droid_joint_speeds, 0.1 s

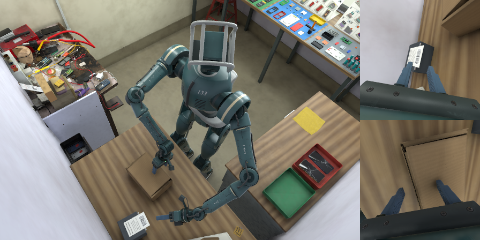R joints 89 -6 -116 83 75 -65 6, 437 88 99, 26 -1 -97, 97 -1 26, 76. L joints 53 55 -81 69 -5 24 -6, 609 296 109, 70 -60 -39, -42 9 -90, 35. Torso joints 473. Base. Camera 733 535 1503, -36 -37 -86, -74 68 2

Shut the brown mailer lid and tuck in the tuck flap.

[-0.16, -0.02, -0.02, -0.19, 0.07, 0.05, -0.16, 0.32, -0.01, -0.01, 0.01, -0.02, 0.00, 0.02, -0.01, 0.68, 0.001, 0.000, 0.000, 0.00]
